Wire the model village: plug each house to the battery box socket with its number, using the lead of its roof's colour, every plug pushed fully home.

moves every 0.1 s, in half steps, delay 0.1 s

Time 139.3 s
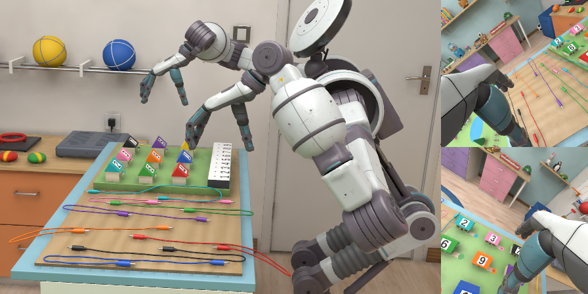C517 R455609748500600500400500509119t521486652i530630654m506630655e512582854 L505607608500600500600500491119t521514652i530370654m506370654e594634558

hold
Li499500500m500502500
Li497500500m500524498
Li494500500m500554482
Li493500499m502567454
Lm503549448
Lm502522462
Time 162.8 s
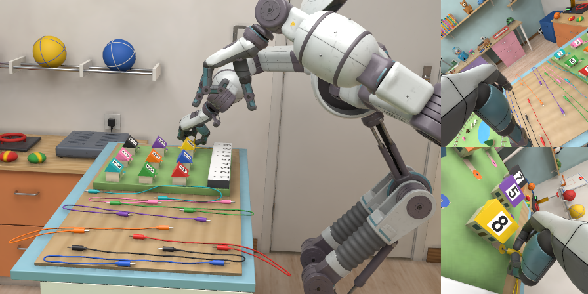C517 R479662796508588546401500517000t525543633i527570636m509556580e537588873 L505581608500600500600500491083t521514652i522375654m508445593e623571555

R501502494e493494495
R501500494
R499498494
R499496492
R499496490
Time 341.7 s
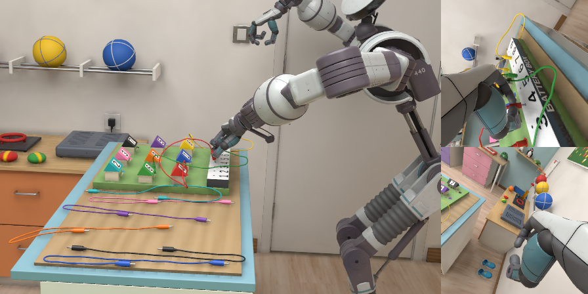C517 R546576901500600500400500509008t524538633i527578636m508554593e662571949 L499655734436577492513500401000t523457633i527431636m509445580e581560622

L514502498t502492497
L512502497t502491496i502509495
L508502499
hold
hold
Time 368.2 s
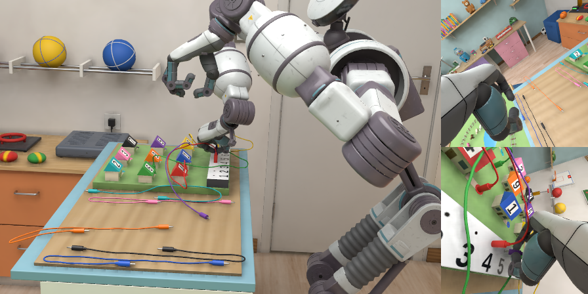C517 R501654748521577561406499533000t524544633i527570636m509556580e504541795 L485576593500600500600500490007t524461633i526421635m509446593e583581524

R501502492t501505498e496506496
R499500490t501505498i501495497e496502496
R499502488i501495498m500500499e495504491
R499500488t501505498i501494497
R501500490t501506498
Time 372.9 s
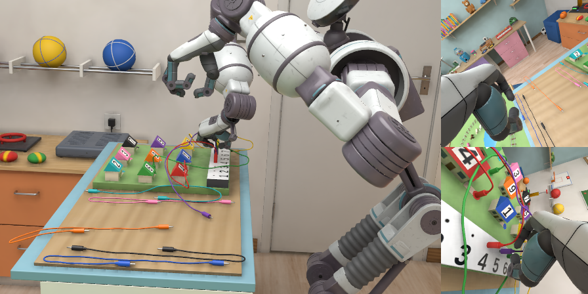C517 R502649746521577561405500533005t524540633i526576635m509555592e504538795 L485576593500600500600500490007t524461633i526421635m509446593e582582524

Rt500501500
R500500504t500504500i500496500
R499498510t500505500
R499498510i501496500
R499500506t500503500i501496500
Rt500503500i501496500
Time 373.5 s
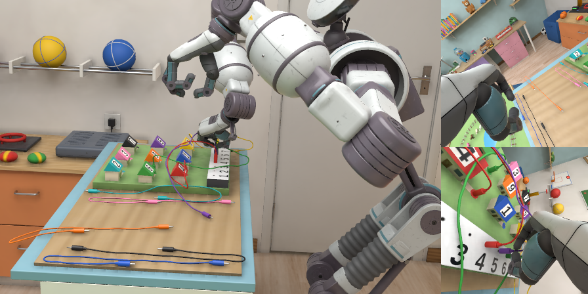C517 R502649747521576561405500533000t524545633i527571635m509554592e505538796 L485576593500600500600500490007t524461633i526421635m509446593e582582524

R498502500t500503500i500496500
Rt500504500i500496500
R500502500t500504500i500495500
R502506498t500504500
R504512496t500501499i500498499
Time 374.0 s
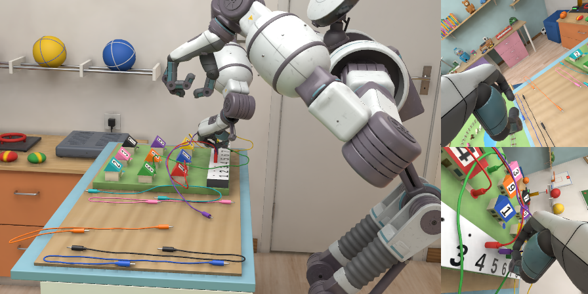C517 R501649747521576561406500533000t524548634i527568636m509554592e505538796 L485576593500600500600500490007t524461633i526421635m509446593e582582524

R506518499t501504497i501495497m500500499
R504520498t502505497m500500497
R504522500500500498500t502506498i501494498m500500496
R504524500
R506526503t502507497i501493497m500500497
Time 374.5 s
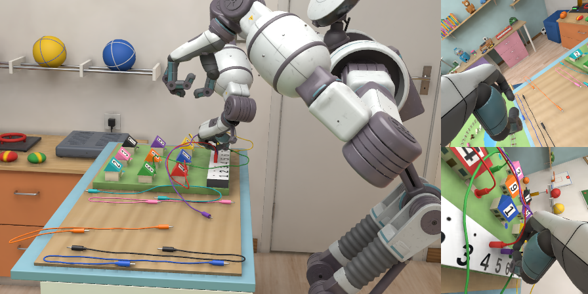C517 R502651746520577561406499533000t523548633i527568635m509554589e504540795 L485576593500600500600500490007t524461633i526421635m509446593e582582524

R506530503
R506532503t503508497i502491497m500500497
Re491516491
hold
Rt503509497i502489497m500500498
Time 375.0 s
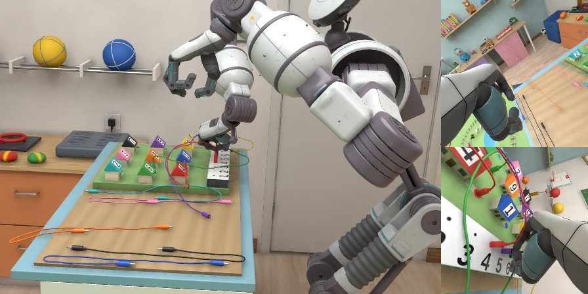C517 R502652746520577560406498533000t523549632i528570634m509554585e504540795 L485576593500600500600500490007t524461633i526421635m509446593e582582524

hold
Rt503510496i502488496
R504526500t503509497i502489497
R504514500t502502499i500496499m500500503
R504506500t502491501i499506500m500500507
R504504500t501486502i498511500m500501508
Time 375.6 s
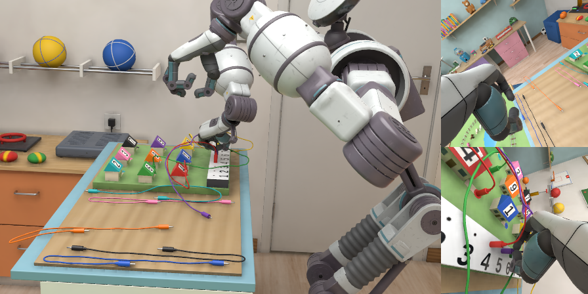C517 R502652746520577560406499533000t523548632i527570634m509554587e504540795 L485576593500600500600500490007t524461633i526421635m509446593e583582524

R504500500t501486501i498512501m500501507
R500490496t500493500
R497478492i500502501m500500503
R495468487e505472495
R496460485498498500500t500503500i500497500m499500500e510466499
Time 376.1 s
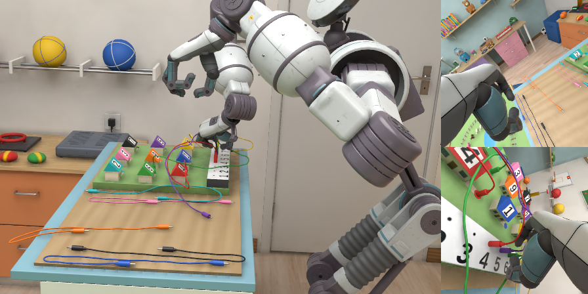C517 R502648745521576561405500533012t524536633i526581636m509554594e504538795 L485576593500600500600500490007t524461633i526421635m509446593e582582524

R496450481494496501500t500503499i500497499m500500498e517460506
R497448471490492503500t500501500i500499500m500500499
R496456447481486506500i500498499m500500499
R495472425475480507500t500505498i501494497m500500497
R494488417473476507500t501511495i502489495m500499496e498494496
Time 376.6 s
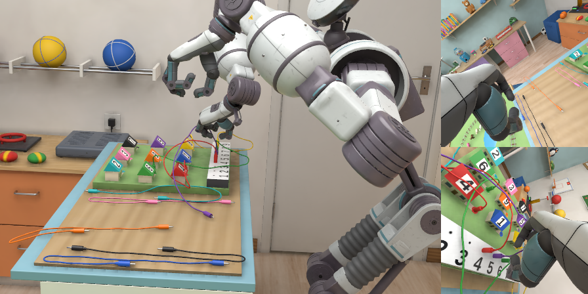C517 R501637734513584553403500523007t524538633i526577634m508554592e508531796 L485576593500600500600500490007t524461633i526421635m509446593e582582524

R494498417471476505500t500500501i500501501m500500501e496504498
R493502421469476504500t500496502e499508510
R494502427468476502500e503514523
R494504431468474502500e505520527
R494502433466474500500e508528533
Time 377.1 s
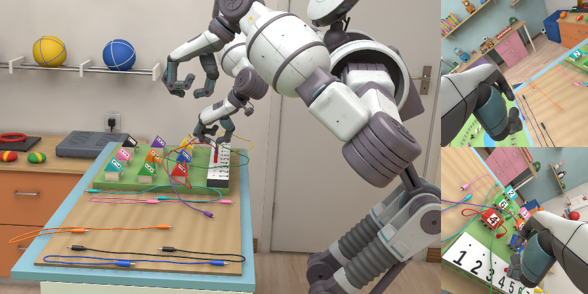C517 R499637714501595532400500502007t524538633i526578635m508554593e507532797 L485576593500600500600500490007t524461633i526421635m509446593e582582524

R494504433466476498500e508530537
R494502435466476496500e510536537
R495506435466476496500e509538541
R494506435466474496500e510542539
R494510435466474494500e508548537
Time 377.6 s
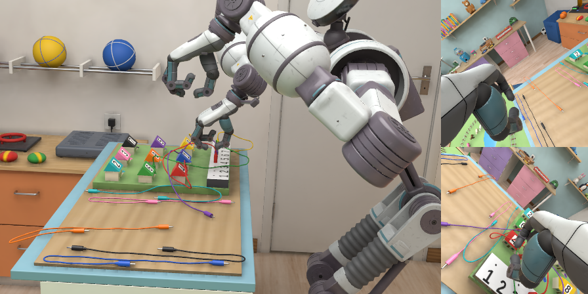C517 R497639696499600505402500481008t524538633i526578635m508554593e509540805 L485576593500600500600500490007t524461633i526421635m509446593e582582524

R494512435469474492500e504554535
R494520435469476490500e501558528
R494528433467476488500e498566520
R492534433467476488500e496570516
R492538435469476488500e495574511
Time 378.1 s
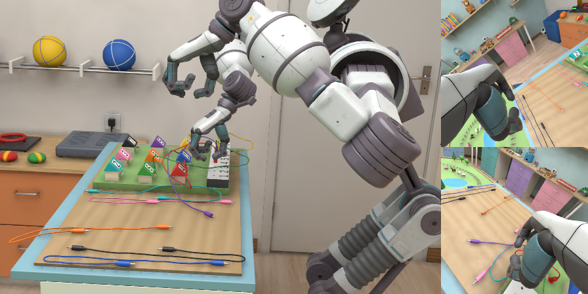C517 R496643678509598481409500460008t524538633i526578635m508554593e508553809 L485575593500600500600500490007t524461633i526421635m509446593e582581524

R494554435469476486500e490580499
R492558433470476484500
R493572437474478485500
R495572443479482488500
R495568453485488490500
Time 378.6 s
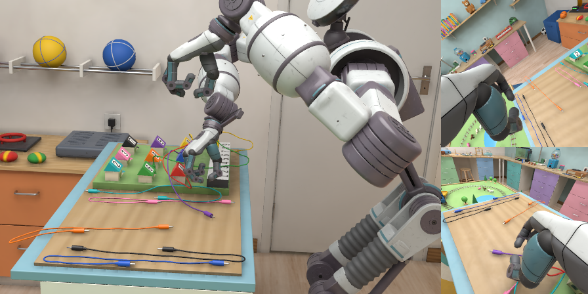C517 R495657661526590464418501442008t524538633i526578635m508554593e504571805 L485576593500600500600500490007t524461633i526421635m509446593e582582524

R496558463491494495500e487556472
R499546472
R500532480
R501518488
hold
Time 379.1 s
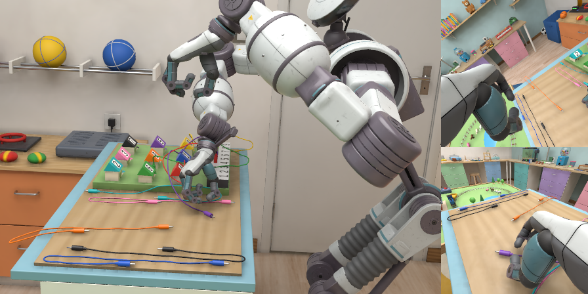C517 R495667654529588461420500440008t524538633i526578635m508554593e502581800 L485576593500600500600500490007t524461633i526421635m509446593e582582524

hold
R500500502
R500500500t500502500i500499500
R503506490t500503500
R509514477t500505499i500497499m500500497
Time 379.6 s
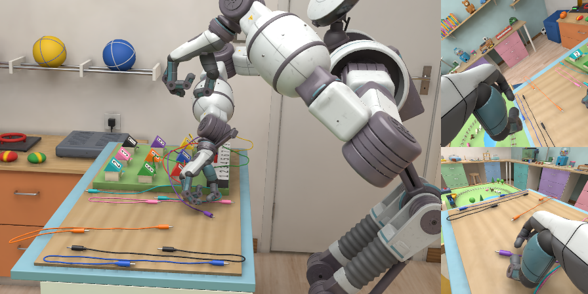C517 R495668654529588461420500440006t524540633i526578635m508554593e502582800 L485576593500600500600500490007t524461633i526421635m509446593e582582524

R514522469t500501500i500499500m501500500
R513526471500498500500t500501500i500499500m500500499
R509526479t500501499i500498499m500500497
R503524490t500499500i500500501m499500501e497518488
R500516498i500500501m500500502
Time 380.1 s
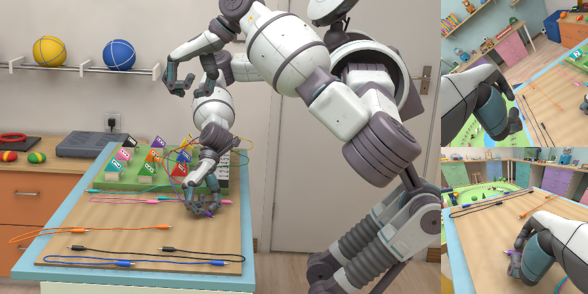C517 R497674648529588462420500439002t524542632i527575634m509554590e500589794 L485576593500600500600500490007t524461633i526421635m509446593e582582524

hold
Rt500499501
Rt500502501i500497500
Rt500504501i501495500
hold
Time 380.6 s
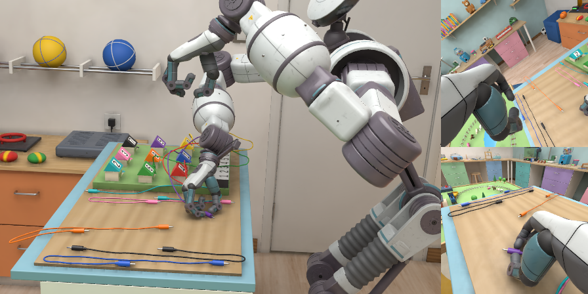C517 R497674648529587461420500439001t525542633i527573636m509554593e500589794 L485576593500600500600500490007t524461633i526421635m509446593e582582524

Rt499504500i500495500
Rt500500499i500499499
Rt500502498i501497497m500500496
hold
Rt500503499i501497499m500500496
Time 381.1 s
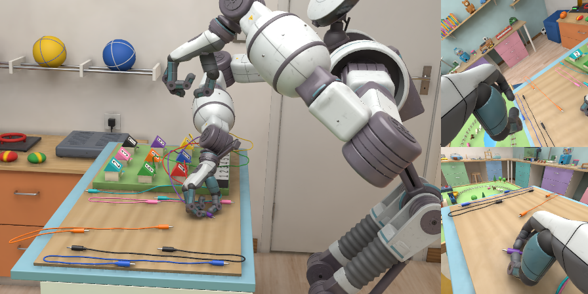C517 R497674648529588461420500439000t525543632i528571634m509555590e500589794 L485576593500600500600500490007t524461633i526421635m509446593e582582524

Ri500498500m500500496
Rt500502500m500500496
Rm500500496
Rm500500498
hold
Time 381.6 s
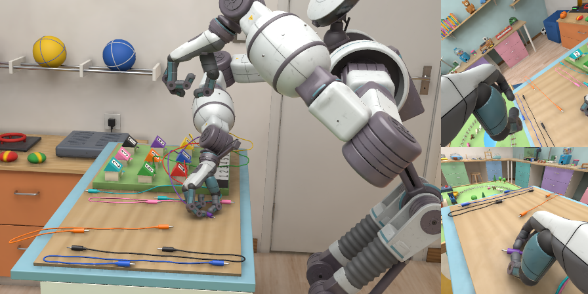C517 R497674648529587461420500439000t525544633i527571635m509555584e500589794 L485576593500600500600500490007t524461633i526421635m509446593e582582524

hold
hold
Rt500503499i500497499m500500499
Rm500500498
Rm500501497
hold
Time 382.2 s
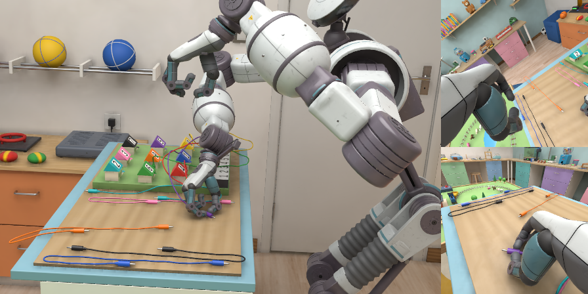C517 R497674648529588461420500439000t525544633i527571635m509555583e500589794 L485576593500600500600500490007t524461633i526421635m509446593e582582524

hold
R500494500
R500486500t500505498i501495498
R498478504t500506498i501494497m500500499
R493472509t501504498i501496498m500500498
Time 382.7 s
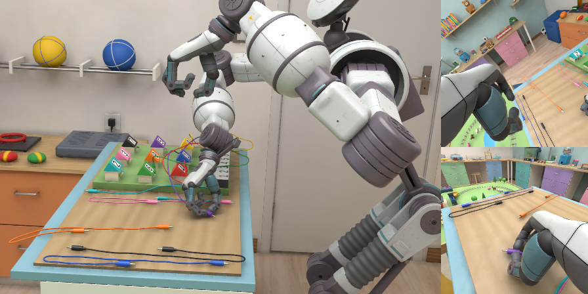C517 R497672648529588461420500439000t524544633i527571635m509556581e500588795 L485576593500600500600500490007t524461633i526421635m509446593e582582524

R484462518t500503499i500497499
R477450527502502500500
R467442542504504502500m500500501e509422529
R458438553505506505500t501503499e514412536
R448434564507508505500e520406537
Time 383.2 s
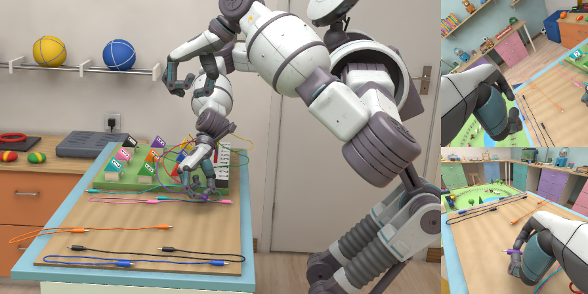C517 R490659656527589462419499442000t524544633i527571636m509556580e502572801 L485576593500600500600500490007t524461633i526421635m509446593e583582524

R448436566509508505500e524404539
R446432568511510505500e527404531
R448434568513510508500t501504498i501496498m500500499e531406530 Le500500500
R448432568513512508500t501505497i501495497e533410526
R448430566513512508500t501506497e535412524
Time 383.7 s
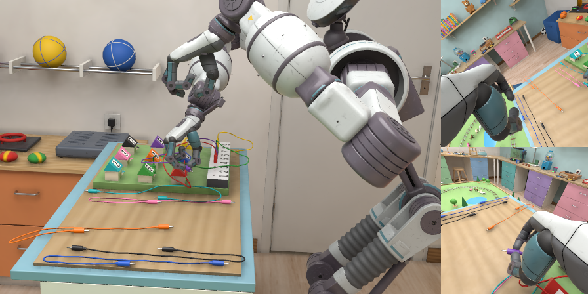C517 R476643674518593469414500449000t525544633i527571635m509556580e510550810 L485576593500600500600500490007t524461633i526421635m509446593e582582524

R450432567515512506500t501505498m500500499e536418520
R448428564515512508500t501506498e538418519
R450428565517514508500i501494497e539422515
R454426565517514508500t501507497e541424513
R460422564517514506500e538452521
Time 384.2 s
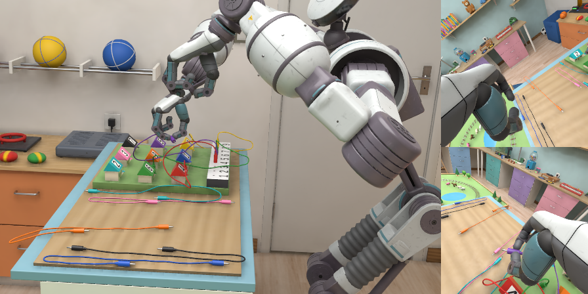C517 R464625691509597479409500459000t525544633i527570635m509556579e519530815 L485576593500600500600500490007t524461633i526421635m509446593e582582524

R470420565519514506500t501508497i501493497e539468531
R488420567519514506500e541472531
R504416567519516506500e544478537
R525416561519516506500e542490539
R539418559521516507500e538500539
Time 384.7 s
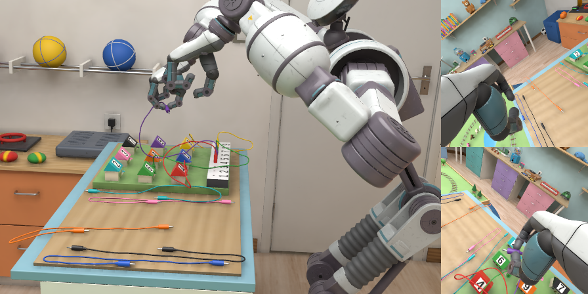C517 R462604709502600493404500472000t525545633i527571635m509556579e530525824 L485576593500600500600500490007t524461633i526421635m509446593e582582524

R545420560522516505500e536500536
R544428555520514502500e529504530
R528454535514510502500e516504518
R513482514
hold
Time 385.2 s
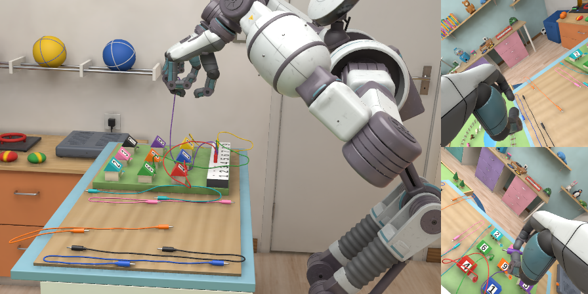C517 R470590720498600506402499482000t525545633i527571635m509556579e537525831 L485576593500600500600500490007t524461633i526421635m509446593e582582524

Rt501505498i501495498m500500499
R498502500t500503498i500497498
Rm500500501
hold
R501498506502500500500m500500502
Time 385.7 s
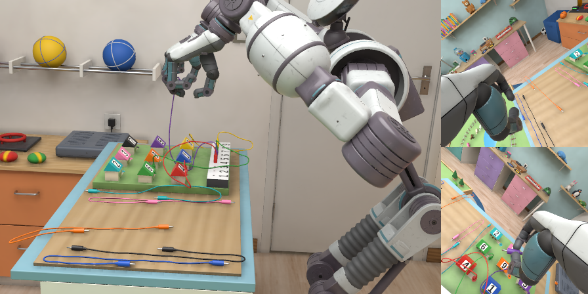C517 R470590720499600506402500482000t524544633i527571635m509556579e536525831 L485576593500600500600500490007t524461633i526421635m509446593e582582524

R510484535508506501500e516506518
R518474569514512502500e530514534
R511490592518516502500e534520538
R497520598520516502500t501504498e529520532
R481546594520516500500t501505498i501495498m500500499e519522524
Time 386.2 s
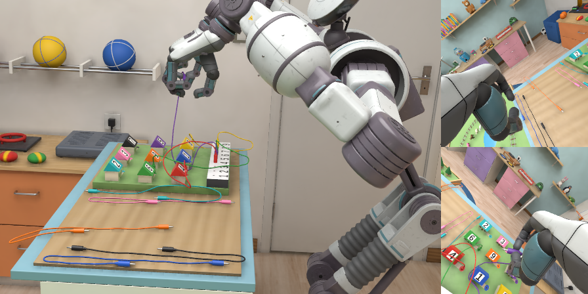C517 R472589737498598517400500491000t524544633i527571635m509556580e543529838 L485576593500600500600500490007t524461633i526421635m509446593e582582524

R472560587520514500500t501506498e510522515
R468566581520514500500i501494497
R468564581520514500500t501507497i501493497m500500499
R468564583520514500500
R468566583518514500500t501508496i501492496e499522508
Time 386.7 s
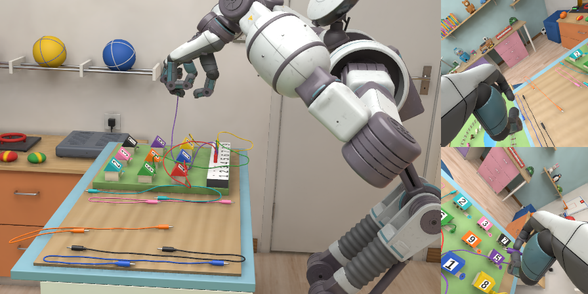C517 R464604759502594533400501504000t525545633i527571636m509556579e544536842 L485576593500600500600500490007t524461633i526421635m509446593e582582524

R468566583518514500500
R470566583518512500500
R470566583516512498500
R468566583514512500500e499526508
R468566583514510500500e499522506
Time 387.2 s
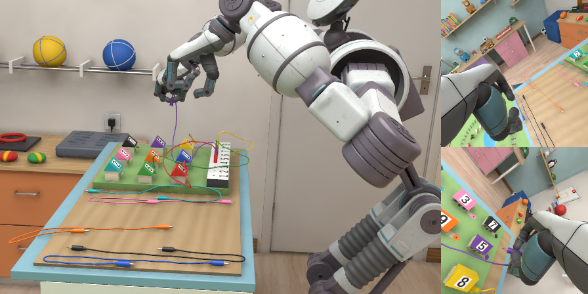C517 R457620780508589545401501515000t525545633i527571636m509556579e544543844 L485576593500600500600500490007t524461633i526421635m509446593e582582524

R471570579514508500500e496526504
R476580568512508497500e490536503
R480586554510508499500e482532496
R488592535508506499500
R492588517
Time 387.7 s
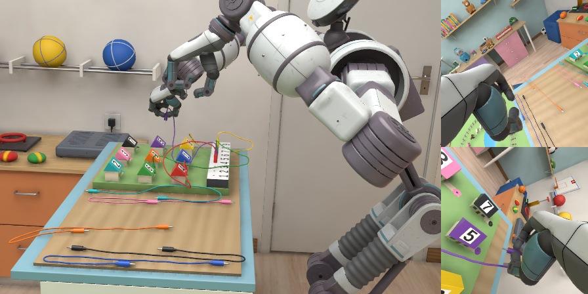C517 R451640796513584552403501523000t525545633i527571636m509556579e541550844 L485576593500600500600500490007t524461633i526421635m509446593e582582524

R496576504
R500566500
R502550500t500506498i501493497
R502538500t501504499i501496498e500536504
R500520500t501503499e502530504
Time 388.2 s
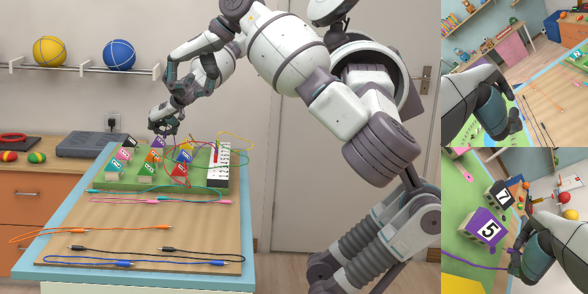C517 R451655797513584553403500523000t525544633i527571636m509556579e538559843 L485576593500600500600500490007t524461633i526421635m509446593e582582524

Rm500500501
R498498500500500502500
Rt500504498
hold
R500498500
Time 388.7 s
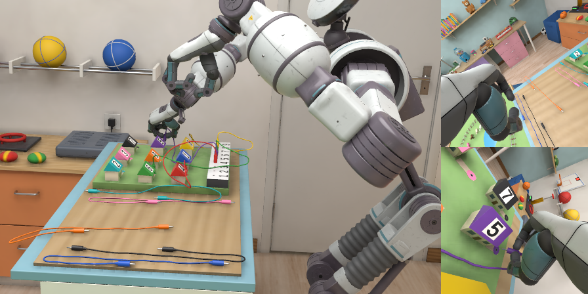C517 R451656797512584553403500523000t525544633i527571636m509556580e538561843 L485576593500600500600500490007t524461633i526421635m509446593e582582524

R502504500
R504516496
R504524498
R502522502
R499514508
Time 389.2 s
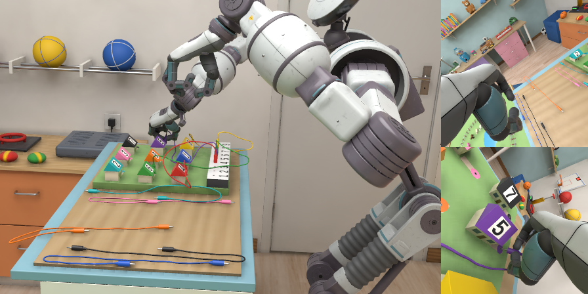C517 R451660797512584553403500523000t525544633i527571636m509556580e537563843 L485576593500600500600500490007t524461633i526421635m509446593e582582524

R497510508
R497508506
R498506502
R498504498
R499502494
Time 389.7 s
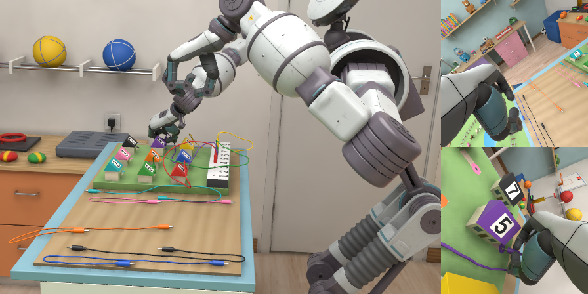C517 R451662798512584553403500523000t525544633i527571636m509556580e537564843 L485576593500600500600500490007t524461633i526421635m509446593e582582524

R501500494
R501500494
R499498492m500500501
R497498490
R497498488i501495497m500500499
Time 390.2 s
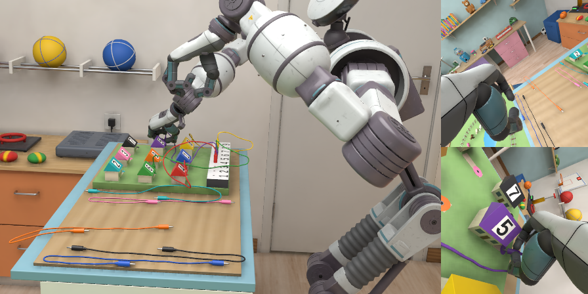C517 R451661796512584553403500523000t525544633i527571636m509556580e536564842 L485576593500600500600500490007t524461633i526421635m509446593e582582524

R499498488i501496498m500500499
R499498488
R499498488i500496498m500500501e487494488
R497500488
R497500488
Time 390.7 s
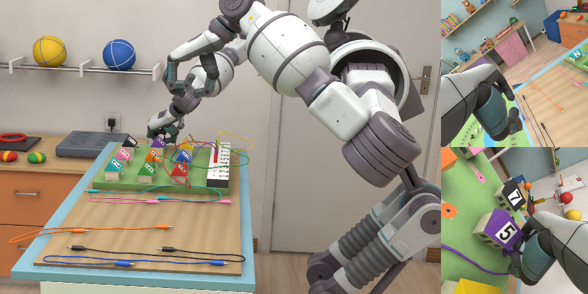C517 R450661793512584553403500522000t525544633i527571636m509556580e534564840 L485576593500600500600500490007t524461633i526421635m509446593e582582524

R499500492
hold
hold
Ri501494497
Rt500507497i501492496
R500506498m500500499
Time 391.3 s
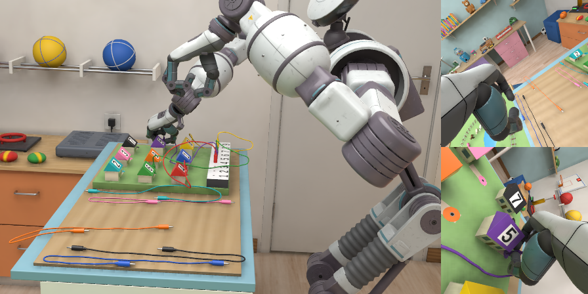C517 R450661792512584553403500523000t525544633i527571636m509556580e533564840 L485576593500600500600500490007t524461633i526421635m509446593e582582524

R500510498
R502512498t501508496i502491495
R502514500t501510496i502490495m500500499
Rt502511495i503488494
Rt502512494i503487492
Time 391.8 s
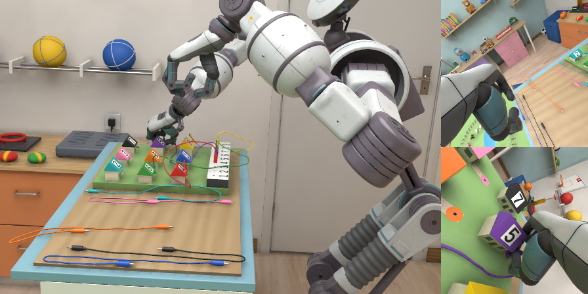C517 R450663792512584553403500523000t524545633i527572637m509556579e533565840 L485576593500600500600500490007t524461633i526421635m509446593e582582524

R502502500t502514493i502485491
R502498500t503515492i502484490
hold
Ri503483490
hold
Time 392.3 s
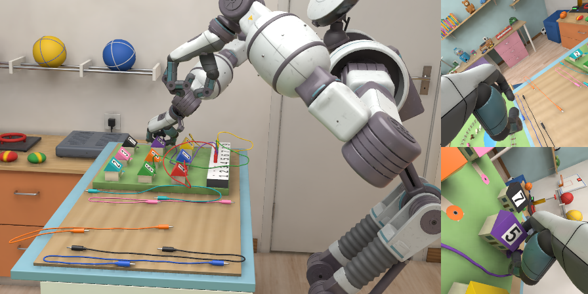C517 R450662792512584553403500523000t524546633i535570636m509556579e533565840 L485576593500600500600500490007t524461633i526421635m509446593e582582524

hold
Rt502511495i499493497
Rt502512495i500492496
R498496504t502510496i500493497
R498486504t503510496
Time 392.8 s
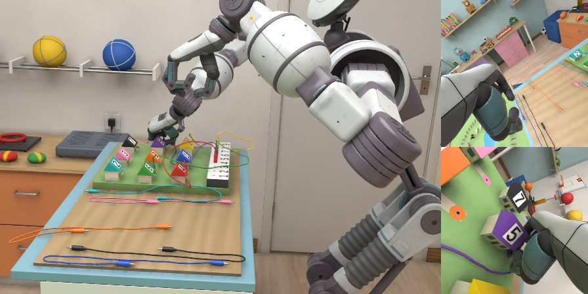C517 R451662791512584553403500522000t523549631i528563633m509556579e533565840 L485576593500600500600500490007t524461633i526421635m509446593e582582524

R497478510t502509496i501494497
R497476522t502508497i501495498
R499480528e522486517
R500486530e520486514
R501492528t502507497
